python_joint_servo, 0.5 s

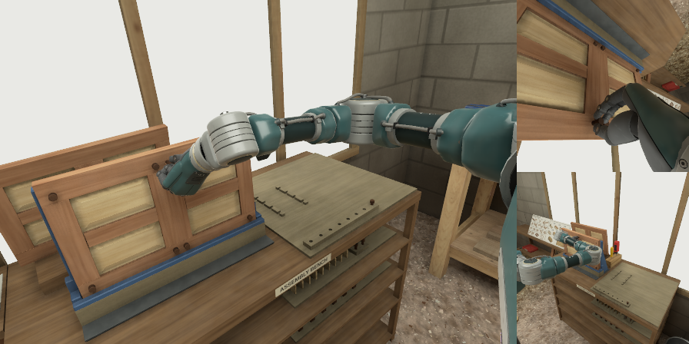R joints 82 35 -80 107 30 -77 -78, 670 -79 317, 96 -27 4, 15 38 -91, 5, tips 15 37 124, 24 56 125, 6 58 125, -10 43 55, -22 42 51. Torso joints 709. Base. Camera 174 297 567, 53 -73 -43, -83 -55 -8
arm.servo_j([1.433, 0.614, -1.390, 1.873, 0.516, -1.350, -1.369])
arm.gripper.move(0.005)
arm.move_thumb(0.015, 0.037, 0.124)
arm.move_index(0.024, 0.056, 0.125)
arm.move_middle(0.006, 0.058, 0.125)
arm.move_ring(-0.010, 0.043, 0.055)
arm.move_little(-0.022, 0.042, 0.051)
torso.move(0.709)
base.move(0.000, 0.000, 0.000)

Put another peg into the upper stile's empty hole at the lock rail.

arm.servo_j([1.432, 0.613, -1.389, 1.852, 0.519, -1.334, -1.379])
arm.gripper.move(0.000)
arm.move_thumb(0.017, 0.049, 0.120)
arm.move_index(0.022, 0.049, 0.122)
arm.move_middle(0.007, 0.054, 0.123)
arm.move_little(-0.021, 0.041, 0.051)
